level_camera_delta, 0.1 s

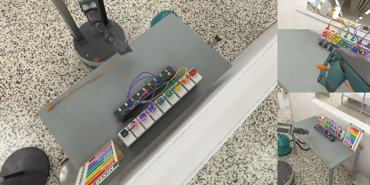R -56 877 545, 33 93 16, 77 -17 -62, 0, tips 18 35 104, 19 59 104, 7 32 70, -8 28 63, -17 31 56. Base. Camera 948, 2 96 27, 100 -2 0

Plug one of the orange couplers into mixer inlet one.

R542477483474483502501t501513492i502487492m500500500r500501500l500500500 B500500500
